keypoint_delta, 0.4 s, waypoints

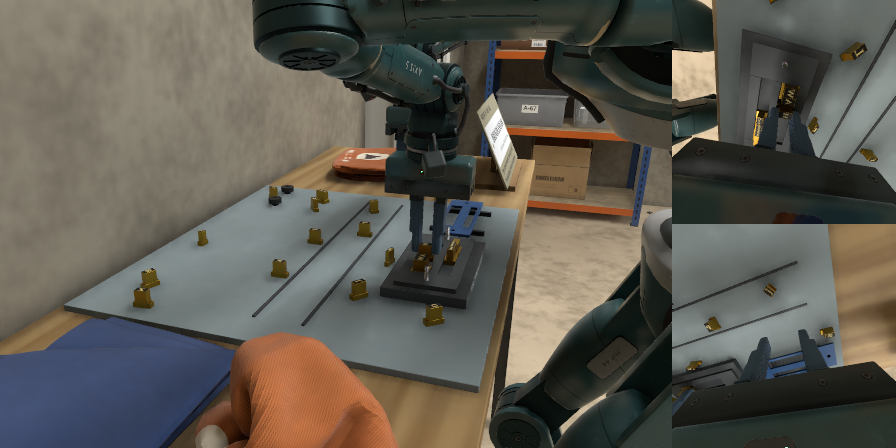R 124 265 1004, 0 100 0, 43 0 90, 40. L 121 297 744, 0 100 1, -94 -1 34, 16. Base. Camera 355, 0 34 94, 100 1 0

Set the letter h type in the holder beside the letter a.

R500500499500500500500500501 L498508498505500499496500502 B500500500
